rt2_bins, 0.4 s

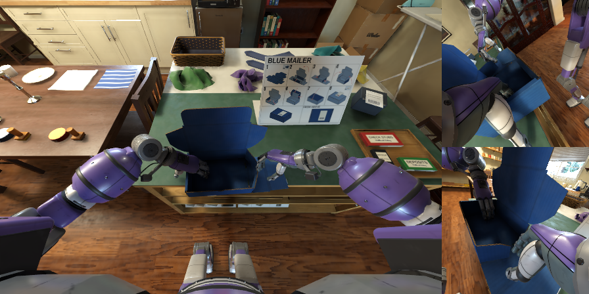R 322 -169 47, -24 29 -93, 77 64 0, 34, tips 15 23 125, 21 72 125, 5 72 125, -12 72 122. L 324 117 19, 1 4 -100, -4 100 4, 96, tips 15 13 123, 21 -106 124, 6 -106 125, -12 -107 121. Base. Head 0 57. Camera 101 -1 577, 54 0 -84, 0 -100 0

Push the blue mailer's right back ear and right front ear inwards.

0 128 128 128 128 128 128 166 128 128 128 129 127 128 128 128 128 128 128 128 128 128 128 128 128 128 22 128 128 128 128 128 128 127 128 128 128 128 128 128 128 128 128 128
